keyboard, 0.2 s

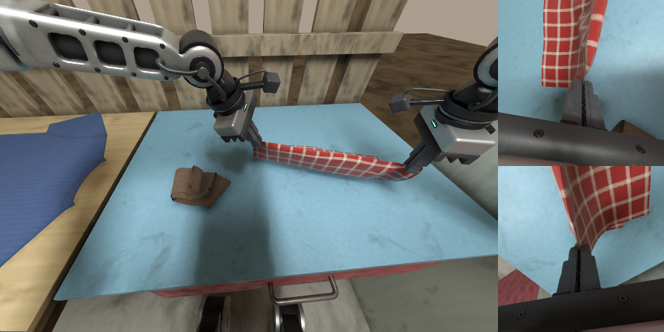R 347 261 254, 11 99 8, 26 -11 96, 2. L 17 256 336, 43 88 22, -24 35 -91, 2. Base. Head 3 46. Camera 505, 0 72 70, 100 0 0

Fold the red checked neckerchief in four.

R> a7 f23 s28 z3 L> a8 f25 s29
